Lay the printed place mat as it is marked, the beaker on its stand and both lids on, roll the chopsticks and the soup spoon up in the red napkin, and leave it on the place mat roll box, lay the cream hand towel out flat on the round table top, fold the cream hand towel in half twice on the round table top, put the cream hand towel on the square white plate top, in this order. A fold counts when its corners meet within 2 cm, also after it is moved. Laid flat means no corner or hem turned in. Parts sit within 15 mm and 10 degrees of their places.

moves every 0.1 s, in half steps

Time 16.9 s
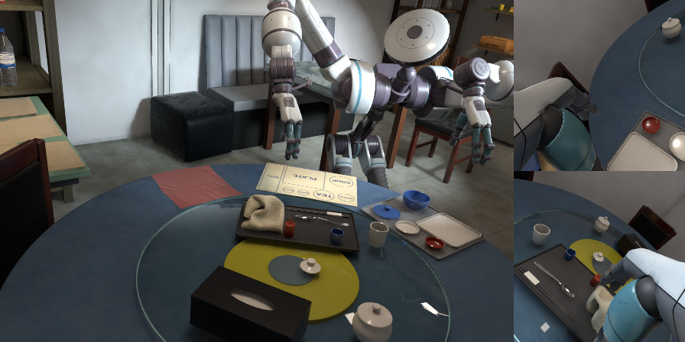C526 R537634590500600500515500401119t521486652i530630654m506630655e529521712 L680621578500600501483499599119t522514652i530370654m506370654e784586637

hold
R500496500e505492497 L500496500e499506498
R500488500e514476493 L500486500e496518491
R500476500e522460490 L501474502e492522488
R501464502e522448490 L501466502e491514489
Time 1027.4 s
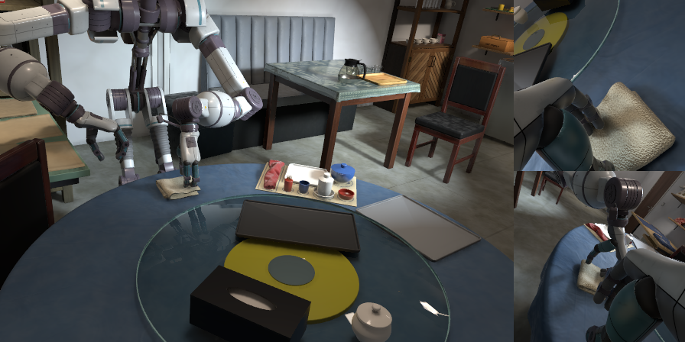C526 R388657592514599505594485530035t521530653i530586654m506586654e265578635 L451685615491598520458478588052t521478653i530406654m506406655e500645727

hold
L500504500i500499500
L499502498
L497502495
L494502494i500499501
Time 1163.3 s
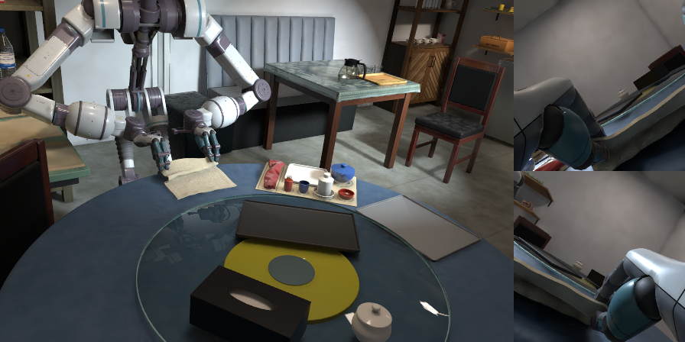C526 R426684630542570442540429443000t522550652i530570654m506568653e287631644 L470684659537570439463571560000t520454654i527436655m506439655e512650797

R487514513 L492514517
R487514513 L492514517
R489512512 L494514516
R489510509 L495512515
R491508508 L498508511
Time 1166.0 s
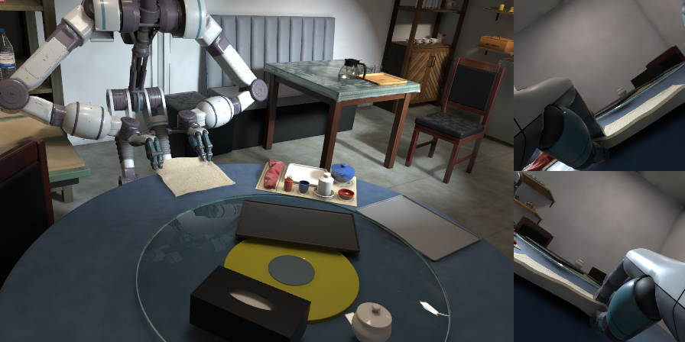C526 R418690643542570442540429443000t522550652i530570654m506568653e282634650 L462689672537571439463571560000t520454654i527436655m506439655e508651806

hold
hold
hold
R494500499 L506498501
R496496498 L506496501502498499500
R497492499501502502500 L504490502
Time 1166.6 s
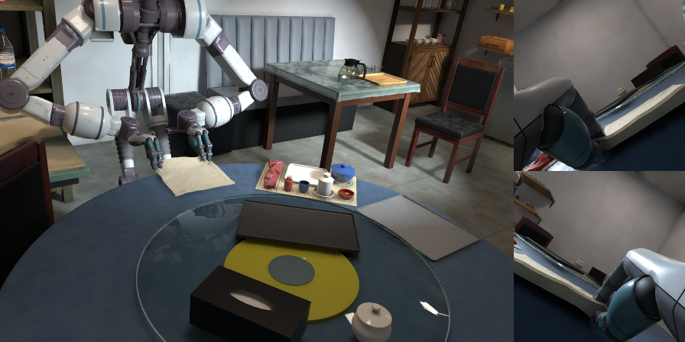C526 R417690643542570442540429443000t522550652i530570654m506568653e281634650 L462689672537571440463571560000t520454654i527436655m506439655e508651806

R499488498 L503486501
R499484496504502502500e501490490 L506484498503498501500e510492493
R500480493505502504500 L507482496505498504500
R504480488506500506500 L511480491508498505500
R506482487509500506500 L512482490510500505500
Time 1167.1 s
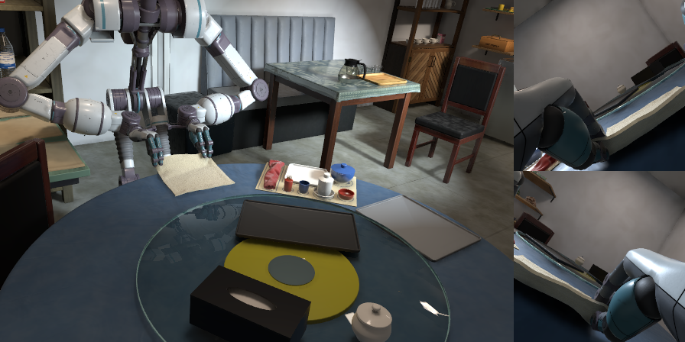C526 R418685642539574444542432440000t522550652i530570654m506568653e282632648 L463685671536574443460567562000t520454654i527436655m506439655e509651804

R506478484512500507500 L512480490510500505500
R506478484512500507500 L512480490512500507500
R508478483510500508500 L513478487512498507500
R508480483511502510500 L515478486513500506500
R509480480513502508500 L515480483513500506500
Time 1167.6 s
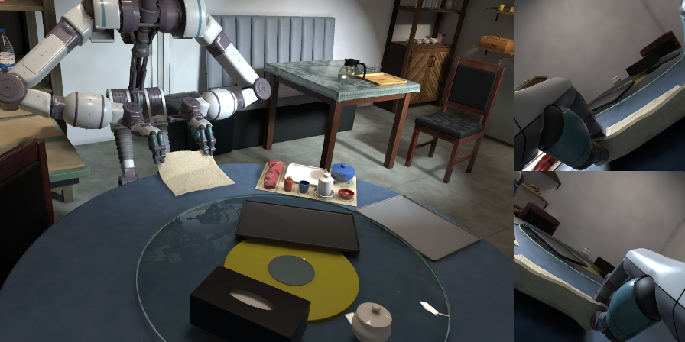C526 R421680638533581452546441433000t522550652i530570654m506568653e283629645 L465680668531581450457559569000t520455654i527436655m506439655e512649801

R510480479513500508500 L517480482514500507500
R511482476513500508500e510474475 L516482480514500507500
R511482473514500510500 L517480479514500507500
R511482473514500510500 L519482478513500508500e521484470
R512482475514500510500 L519482478514500510500
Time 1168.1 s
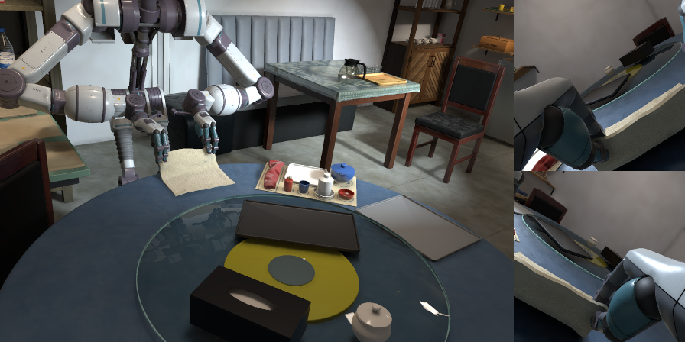C526 R424676633527588461550453427000t522550652i530570654m506568653e286624639 L468676663525588460453547575000t520455654i527436655m506439655e516647794

R512484475514500510500 L519482478515500509500
R514484474514500510500 L519482478515500509500
R513488472515500509500 L519488478517500508500
R515490471515500509500 L520492475515500509500
R515494471515500512500e522476476 L520492475515500509500
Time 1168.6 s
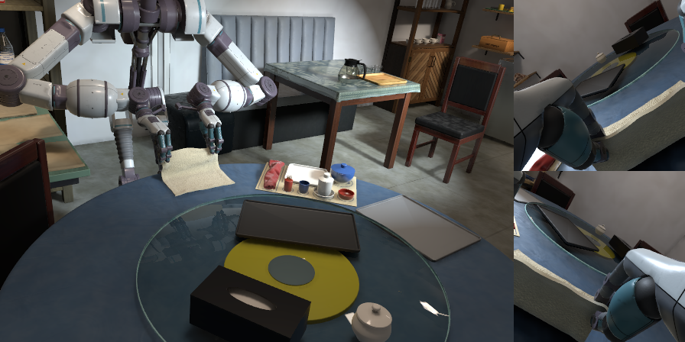C526 R427673628519594473554467423000t522550652i530570654m506567652e290619634 L471673657518594472450533580000t520455654i527437655m506439655e519644786

R516494470515500512500e526476474 L521494474515500509500
R516494470517502511500e525476476 L521494474517500508500
R513498472515502509500 L520496475515500509500
R509496480509500506500 L513494484510500505500
hold
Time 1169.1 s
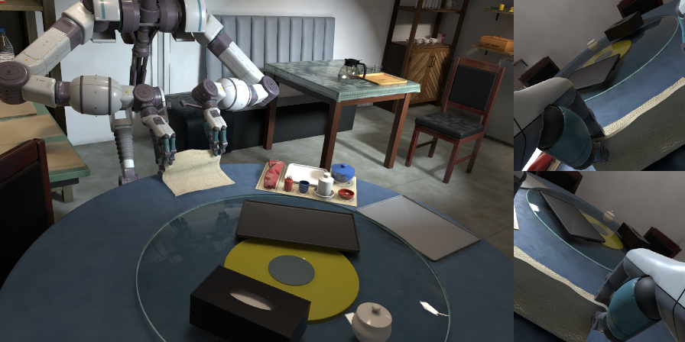C526 R431673622512598483556479420000t522550652i530570654m506567652e296615629 L475672652512598483448521583000t520455654i527437655m506439655e521642778

hold
hold
hold
hold
hold
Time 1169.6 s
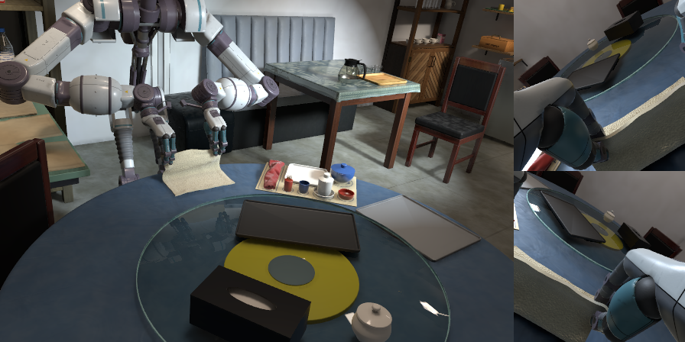C526 R431673623512598483556479420000t522550652i530570654m506567652e296614629 L475672652512598483448521583000t520455654i527437655m506439655e521642777

R504502488506500506500 L511502491505500504500
R510502479513500508500 L517504482513500508500e511488476
R516506470515500509500 L521506474515500509500e511486466
R515510469514502510500 L521508474515500509500
R515512471514502510500 L520510475515500509500
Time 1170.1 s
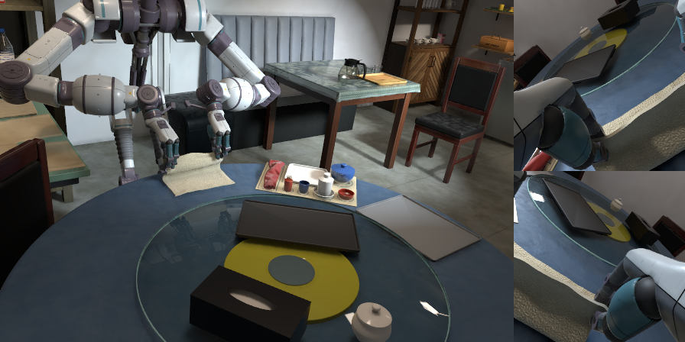C526 R434674618505600492557491418000t522550652i530570654m506567652e301613626 L478674648505600493447509584000t520455654i527437655m506439655e522640772

R514510474514500510500 L518510476515500509500
R512512475514500510500 L519512478515500509500
R513512472514500510500e526486485 L519512478514500507500
R513512472513500508500e525488486 L519514478513500508500
R512514475512500507500e522492490 L517514479512500507500
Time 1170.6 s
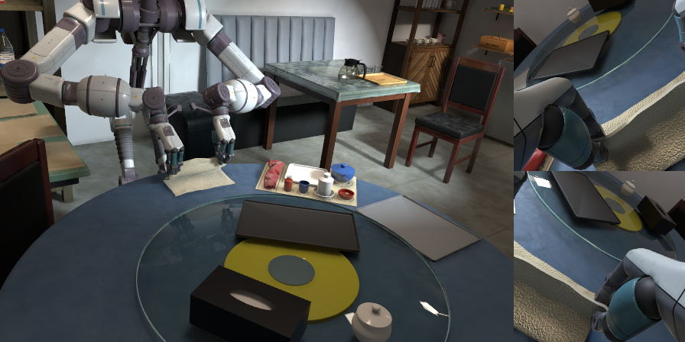C526 R438677612497600504557505418000t522550652i530570654m506567652e308611623 L481677642497600505447495584000t520455654i527437655m506439655e522639764

R510516479512502507500e522498493 L515514483512500507500
R510514479509502506500e522496493 L515512483509500506500
R509516480509500506500 L515516483509500506500
R509516480509500506500 L513516484509500506500
R509516480509500506500 L513516484509500503500
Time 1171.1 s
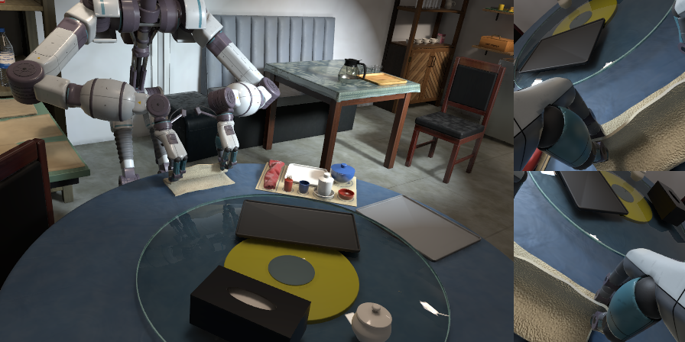C526 R440681608491599512556515419000t522550652i530570654m506567652e314610621 L484681638492599513447485584000t520455654i527437655m506439655e521639758

R509516480509500506500 L513516484509500503500
R508514483508500505500 L515514486508500505500
R508512483505502504500 L513512487505500504500
R507512486504502502500 L512512490504500502500
R506514487504500502500 L511512491504500502500
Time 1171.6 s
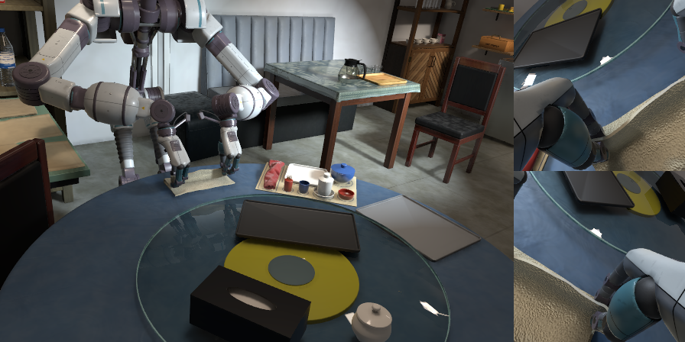C526 R443684605488598518556521420000t522550652i530570654m506567652e319611620 L486684635489598518448479582000t520455654i527437655m506439655e519639754

R505514485 L511512491504500502500
R505512485501500502500 L510512489
R506510487502502503500 L511512491503502501500
R504510488 L509510492503502501500
R503508491503500501500 L510506493503500501500
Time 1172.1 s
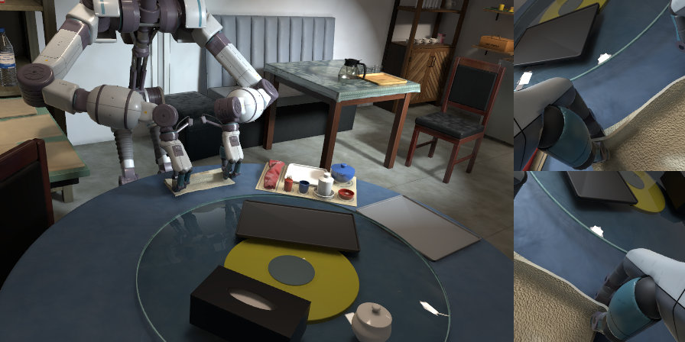C526 R444687602486597519555524420000t522550652i530570654m506567652e322612620 L488687633488597521449476582000t520455654i527437655m506439655e518639752

R500508493 L507504496
hold
R498502497
hold
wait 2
R496502498 L504504502e506494506
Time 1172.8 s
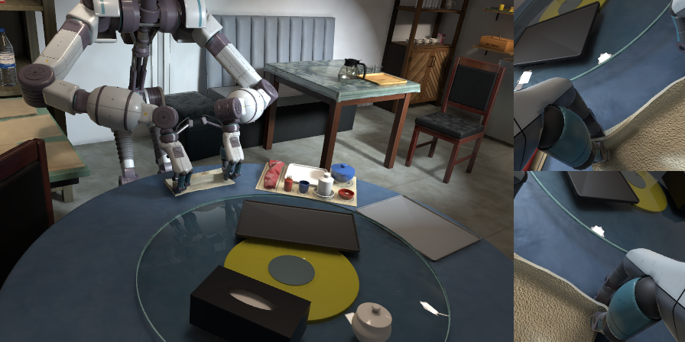C526 R445688602486597520555524420000t522550652i530570654m506567652e323612620 L488687632488597521448475582000t520455654i527437655m506439655e518640751

R496504498497500499500 L504506502497500499500
R496506501496500498500 L504506502496500498500
R496508501496502498500 L501506502496500498500
R496506498494502494500t501512496i500491497m500499500 L503504501493500497500t503479493i502511496m500503498
R498502494491500494500t500502499i500498499m500503501 L504502499491500494500t502487496i502505498m500500498
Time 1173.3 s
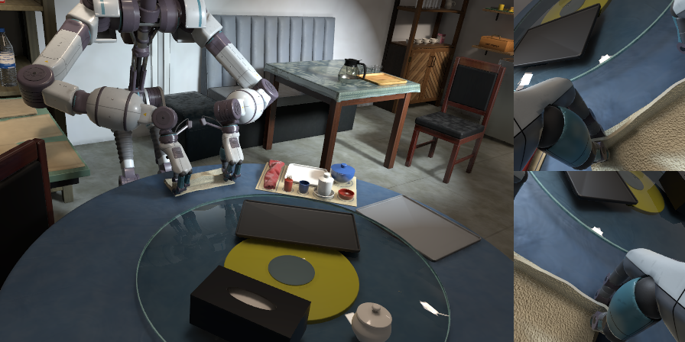C526 R445689602488598517556521420000t522549652i530570654m506567652e321613621 L488688632489598518448479583000t520455655i528437655m506439655e518640752

R499502496490500492500t499494501i500504501m499506502 L504502499488500493500t501496499i502496500m500493500
R499500496488500493500t499494501i500503501m499505502 L505500497488500493500t500493498i501497500m500497500
R501502497488500493500t499490501i500506501m500506501 L505502497488500493500t501495498i501490501m500494500
R503500498490500492500t499494501i500504501m500502501e489500502 L502498496488502493500t501492498i501494499m500499500
R502502496490500492500t499492500i500505500m500504500 L501500497488502493500t501496498i500492497m500496500
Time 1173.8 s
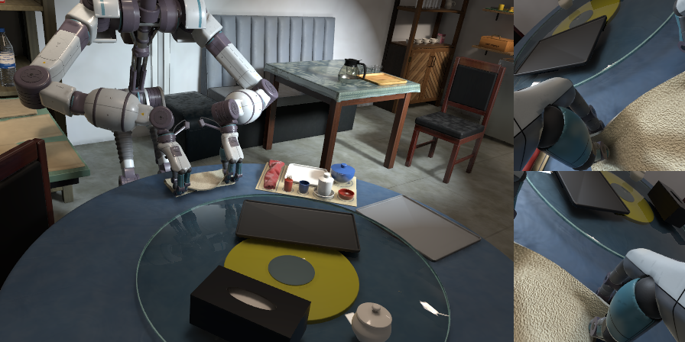C526 R445689600494600508557510418013t521541653i530575655m506575655e318614622 L489689630495600508447490584000t521452653i530431656m506432654e519641756

R502500496490500492500t500495500i500502500m500501500 L503500498488500493500m500499500
R502500496490500492500t500493500i500505500m500504500 L502500496488500493500t501503499i500493498m500496500
R502500496490500492500t500496500i500501500m500502500 L502498496490500492500t500505499i500498500
R502500496490500492500t500494500i500504500m500505500 L502498496491500494500t500509500i500498501m500494500
R502500496491500494500t500497500i500502500m500503500 L502500496492500495500t500507501i500500502m500495500
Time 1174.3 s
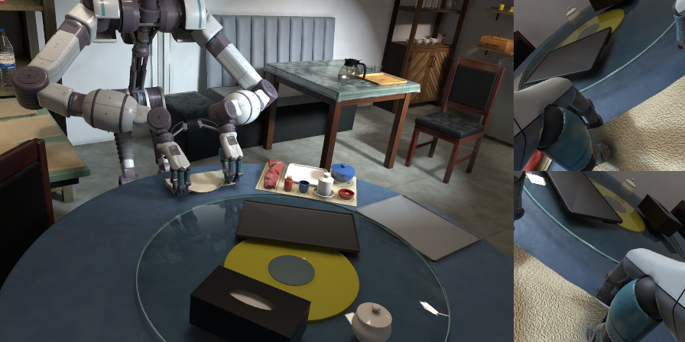C526 R446689599501600499557499418025t521533653i530579655m506579655e315616623 L490688629501600499447501585009t522455652i530424653m506427654e518642759

R504498495t500495500i500505500m500505500 L504500495t500508501i500497501m500493500
R504500495497500499500t500498500i500502500m500502500 L504500495496500498500t500504501i500498501m500496500
R504502495t500496500i500505500m500505500 L506500494t500506500i500495500m500495500
R504502495497500499500t501498500i500502500m500502500 L504500495t500502500i500498500m500498500
R504500495t501496500i500505500m500505500 L503498493t500505500i500496500m500496500
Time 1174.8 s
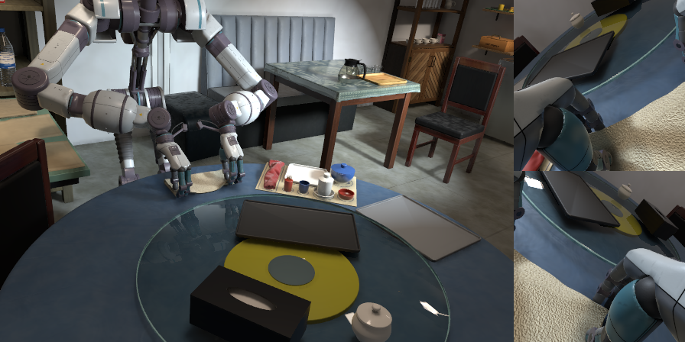C526 R447688598502600496557496418038t521526653i530585655m506585655e316617624 L491688628503600496447504585024t522464653i530419654m506420654e518642760

R504500495499500498500t501499500i500502500m500502500 L503500493499500498500t500502500i500499500m500498500
R505500492499500498500t501496499i500505500m500505500 L503500493t500505500i500495500m500495500
R503500493t501494499i500507500m500507500 L504500495t500507500i500493500m500493500
R502500496t500492499i500508500m500508500 L502498496497500499500t500510500i500490500m500490500
Rt500493500 Lt500511500i500490500m500490500
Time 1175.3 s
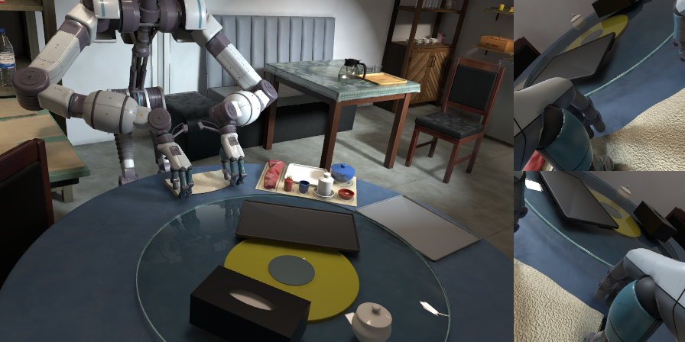C526 R448688596503600496557495418051t522521652i530592655m506592655e316617623 L492688626503600496447505585038t521471653i530413655m506413654e518642759

Rm500503500 Lm500493500
hold
R500498500 L500498500
R500496500t500500501 L500496500
R500490500t500501501 L500490500
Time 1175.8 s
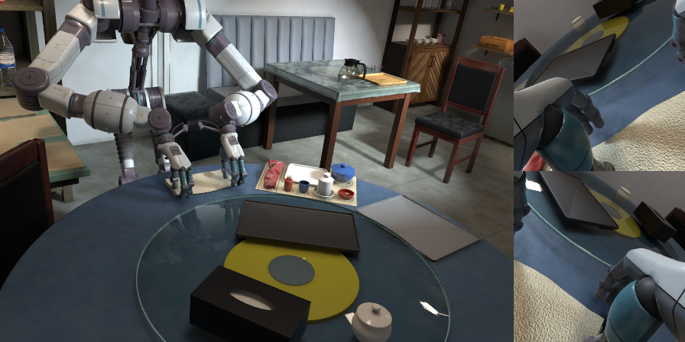C526 R448688596503600495557494418060t521515653i530596655m506596655e316617623 L492688626503600495447506585055t521480653i530404655m506404654e518642759

R500486500t500502501 L500486500e508490495
R500480500t500503500 L500482500
R500480500t500503500e498486494 L501480502
R500478500499500498500e496486493 L501480502
R497478499 L502478503
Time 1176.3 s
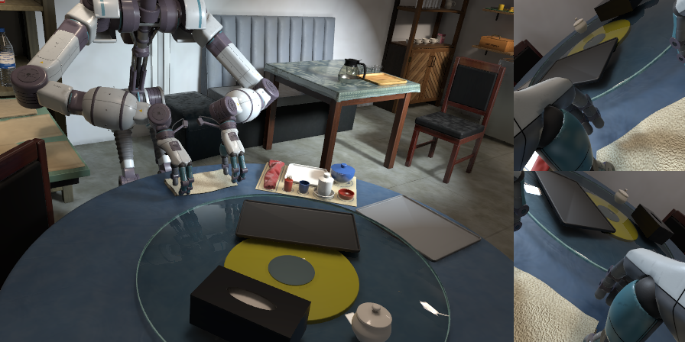C526 R448683596504600495557494418056t522519653i530596655m506596655e316614622 L492683626504600495447506585055t521480653i530404655m506404654e520640759

R491478501 L503478508
R487472499497500499500 L507470510499500498500
R483470499 L507470514
R480472499497500499500 L506470517497500499500
R482470498498500497500 L508470519496500498500
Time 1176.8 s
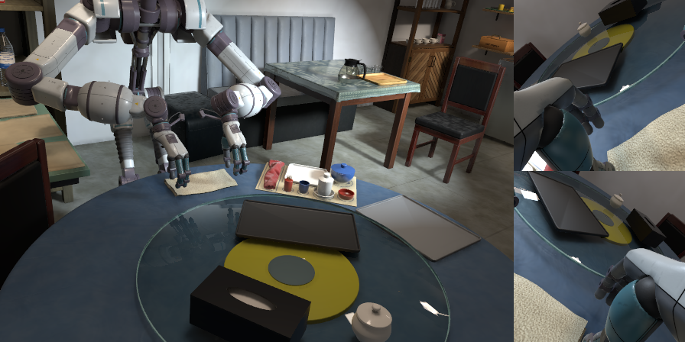C526 R445677596504600493557492418056t522519653i530596655m506596655e311612622 L493677629504600494448507585055t521480653i530404655m506404654e522638761

R481470500 L509472518
R480470499497500499500 L508470516499500498500
R481470500497500499500e479478497 L508470516497498499500
R483472499 L508472516
R483472499499500498500 L508474516499500498500e514482515
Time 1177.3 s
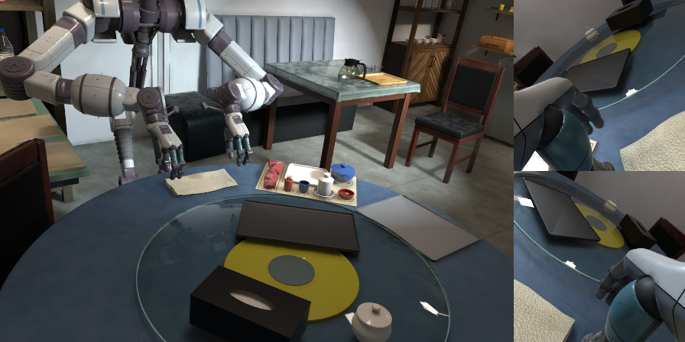C526 R440669596506599491557489418056t522519653i530596655m506596655e305607622 L495669634506599491447511584055t521480653i530404655m506404654e525636765

R487480499499500498500 L505478511e513484508
R492486498 L504486507499500498500
R496496501 L501496504
hold
hold
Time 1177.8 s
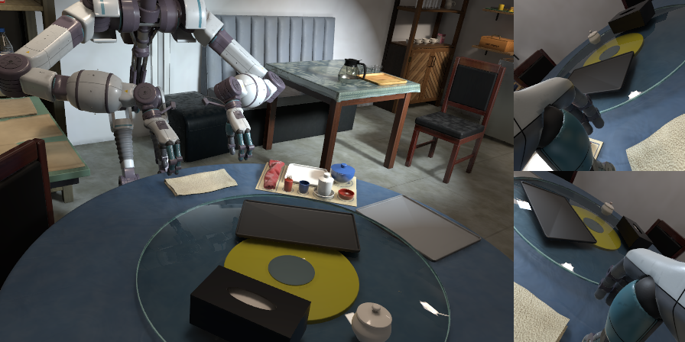C526 R438666596507599491556488418056t522519653i530596655m506596655e303606622 L496665636507599490447512584055t521480653i530404655m506404654e527634767

hold
R496498498500496500500 L496502498500504500500t500503500i500497500m500497500
R490494495500492500500 L493502497500510500500t500507500i500493500m500493500
R479490490499484498500 L488504496500516500500t500510500i500490500m500491500
R471486485499478498500 L482506495502522499500t500511500i500489500m500490500
R464484481500472500500 L477508494503526501500t500511500i500489500m500489500
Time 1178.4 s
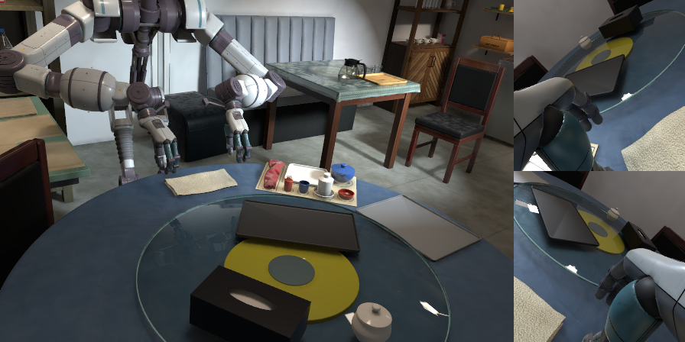C526 R435664594508599490563488423056t522519653i530596655m506596655e297602623 L495666635506599490454512588071t521488653i530396655m505396654e527633767

R464482481500470500500 L476508492503530501500t500511500i499490500m500489500
R464484481500470500500 L476508492501530502500t500511500i499490500m500489500
R464484481502470499500 L477508494501530502500t500511500i500490500m500489500
R462484482502470499500 L477508494503530501500t500510500i500491500m500489500
R462484482502470499500 L476508492503530501500t500510499i500490499m500490500
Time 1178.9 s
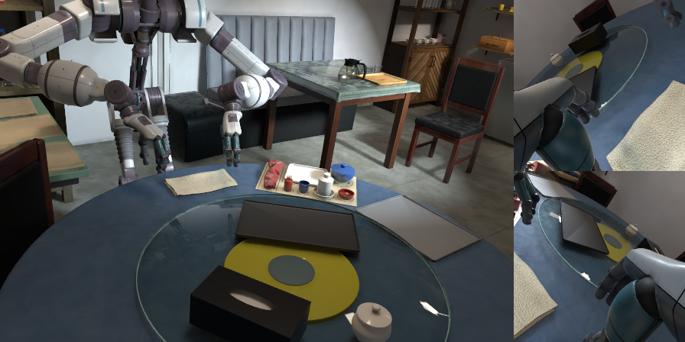C526 R425660589510599493582488444056t522519653i530596655m506596655e285593625 L488668633503600491481509598111t521508653i530377655m505376655e529630767

R465488482500470500500e468460506 L476508492501530502500i500494499e510484493
R467496483500470500500e474464505 L476508492501528502500e512482492
R471500485502470499500e479470504 L477508494503528501500
R474502486502470499500 L476508492503530501500
R474504486502470499500 L476508492501530502500
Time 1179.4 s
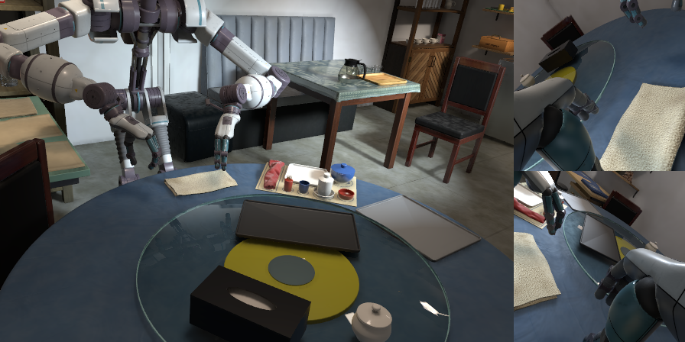C526 R417658586512599495594487468056t522519653i530596655m506596655e279585627 L481671631501600493507507600119t521514652i530371654m505370655e531626764

R472506487502470499500 L476508492501530502500
R472506487502470499500 L476508492503530501500
R474504486499468498500 L476508492503530501500
R474504486499468498500 L476510492503528501500
R472504487502470499500 L477510494501528502500
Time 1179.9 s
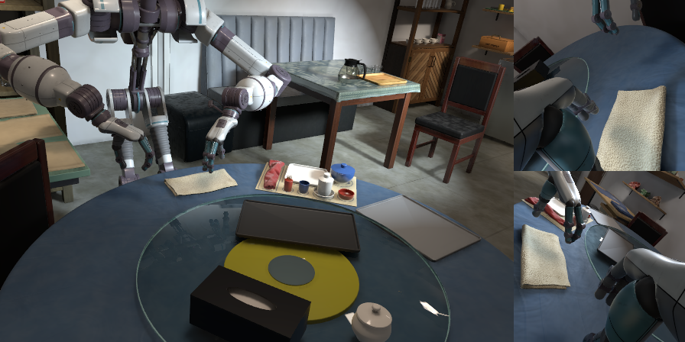C526 R411659582514599499599485494056t522519653i530596655m506596655e277585628 L475673629499600494532506594119t521514652i530371654m505370655e532624760

R475504488502470499500 L478510493503528501500
R478504488500472500500 L479512490503528501500
R483504492500478500500 L479516490502526499500
R488502493500486500500e505498497 L481518489502524499500
L483518489502522499500
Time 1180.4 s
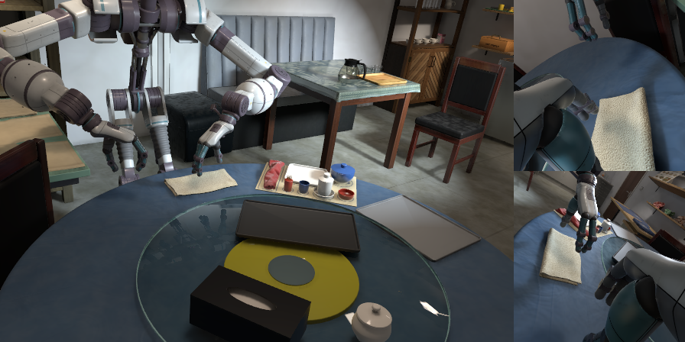C526 R406660580515599502598485514056t522519653i530596655m506596655e278588628 L470676627499600496554504584119t521514652i530371654m505370655e531623753

L483518489502522499500
L483522489503522498500
L485520488503520498500
L487518492502516499500
L492520495502510499500
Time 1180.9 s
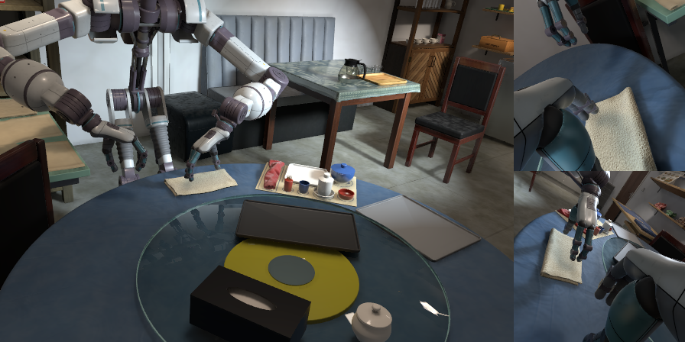C526 R405660580515599502598485515056t522519653i530596655m506596655e278587627 L466681624499600498568502573119t521514652i530371654m505370655e528624746

L496520498
L499518498500502500500
L500518500
L500518500
L500518500
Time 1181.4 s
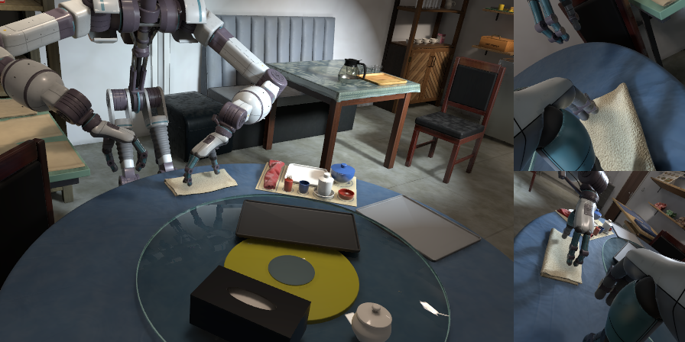C526 R405660580515599502598485515056t522519653i530596655m506596655e278587627 L465686624500600499570501571119t521514652i530371654m505370655e526626745

L500516500
L501514502
L501510502
hold
hold
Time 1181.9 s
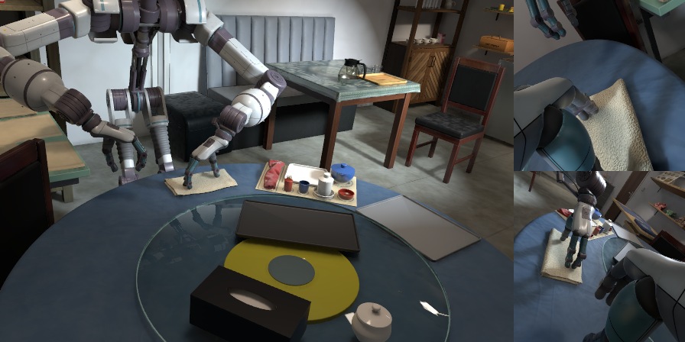C526 R405660580515599502598485515056t522519653i530596655m506596655e278587627 L465689624500600499570501572119t521514652i530371654m505370655e526627746

hold
hold
L500502500
hold
L500504500
hold
hold
Lt501500500
Lm501499500
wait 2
L500504500
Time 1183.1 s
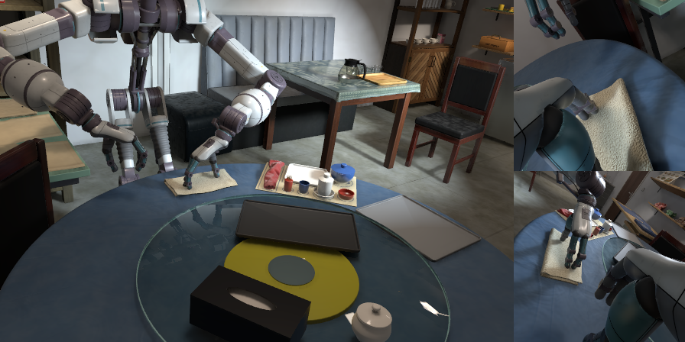C526 R405660580515599502598485515056t522519653i530596655m506596655e278587627 L466689624500600498570501572119t521514652i530371654m506370655e526627746

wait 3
L500504500
L500506500
Li500499500
hold
hold
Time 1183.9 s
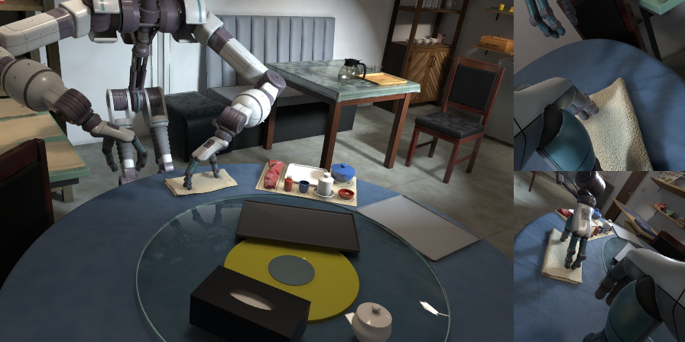C526 R405660580515599502598485515056t522519653i530596655m506596655e278587627 L466690624500600498570501572119t521514652i530371654m506370655e526627746

hold
R500500500 Lt500500499
Lm500500499
Lt501499500
Lt501497501
Lt501495501i500498499
Lt501495501m499500501
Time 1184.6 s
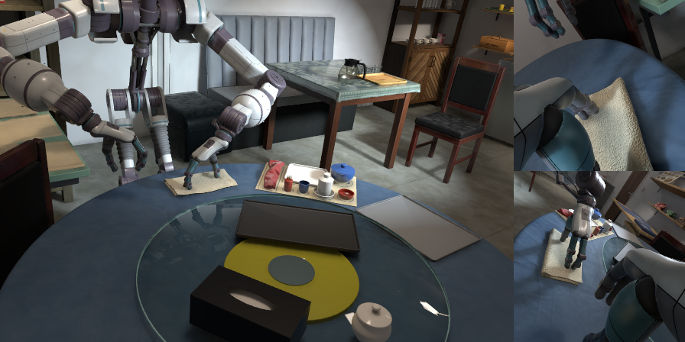C526 R405660580515599502598485515056t522519653i530596655m506596655e278587627 L466690624500600498570501572119t522513651i530372654m506369653e526627746

Lt501495501
Lt501496501
Lt501496501i500496499
Li500495498
hold
Lm500500501
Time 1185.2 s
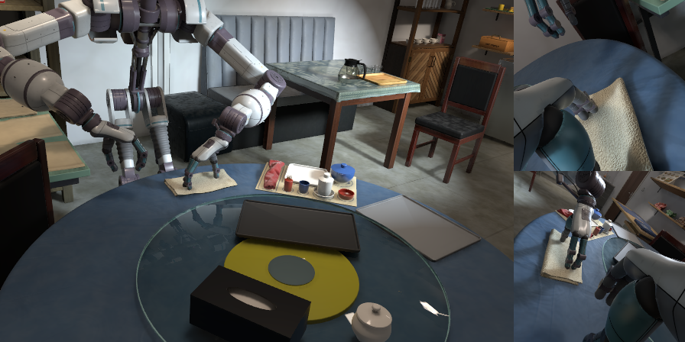C526 R405660580515599502598485515056t522519653i530596655m506596655e278587627 L466690624500600498570501571119t522511651i530368652m505369655e526627746

hold
hold
Li500502501
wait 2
Lt500497501m500500499
Li500501501
hold
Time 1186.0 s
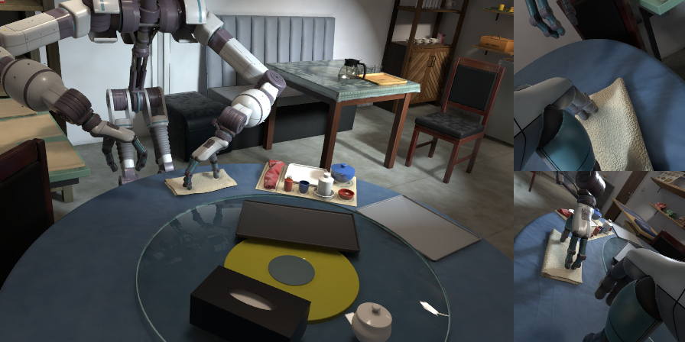C526 R405660580515599502598485515056t522519653i530596655m506596655e278587627 L466690624500600498570501572119t522511652i530369653m506369654e526627746

hold
Li500501500
L500506500501498502500
L498506501501492502500
L498506501500488500500e503500508
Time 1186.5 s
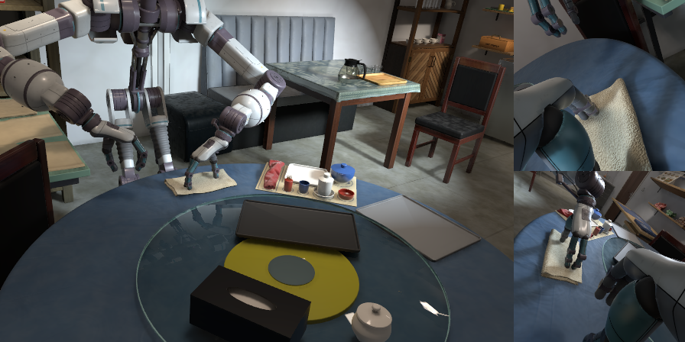C526 R405660580515599502598485515056t522519653i530596655m506596655e278587627 L465690624499600499568502574118t521510652i530374655m506370654e526628746

L498506504500484500500i501496499m500501501
L501506504500480500500t502498500i500494498
L499508506500478500500i500494498
L498506504500478500500t503499500
L496506505500478500500t504499501i500497499
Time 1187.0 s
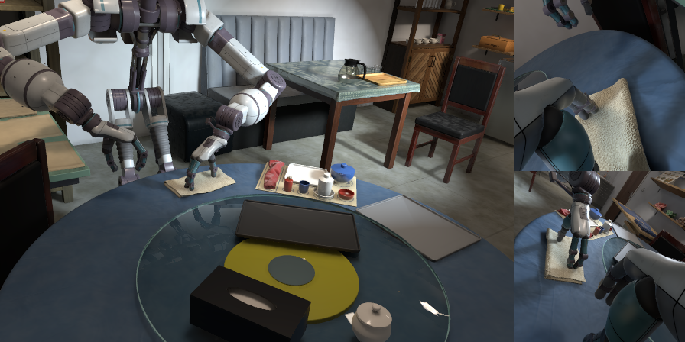C526 R405660580515599502598485515056t522519653i530596655m506596655e278587627 L465690625500600498555502584119t520509652i530369653m507369655e526628749

L497506507500478500500m499502500
L497506507501478502500
L497508507501478502500t504499500i500501500
L495508508500476500500t504500500i500502501
L495506508500476500500m499502501
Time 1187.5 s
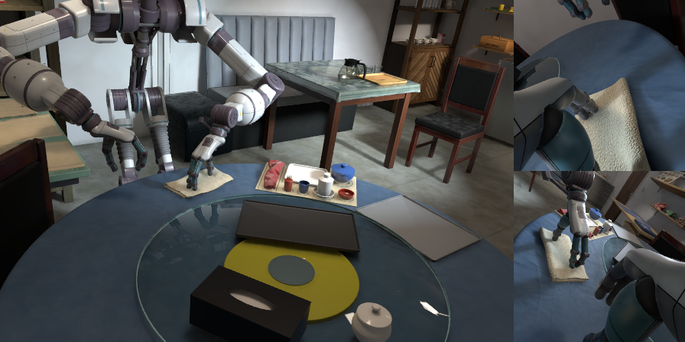C526 R405660580515599502598485515056t522519653i530596655m506596655e278587627 L464690626500600499539501592119t521509652i530369653m506369654e525632752

L495506508500478500500t504500501i500502501
L497506507500478500500
L497508509500478500500t504500500m499502500e492514513
L497508509500478500500
hold
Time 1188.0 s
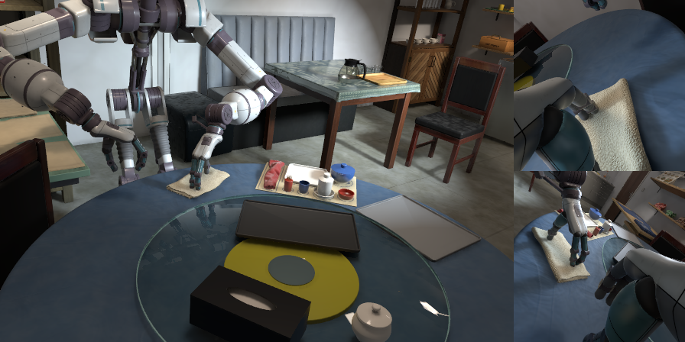C526 R405660580515599502598485515056t522519653i530596655m506596655e278587627 L464690628500600498522501597119t523509652i530370654m506370654e523635755

R500502500
Li499501500
L498506501501498502500t502500500
hold
hold
L498508501500498500500
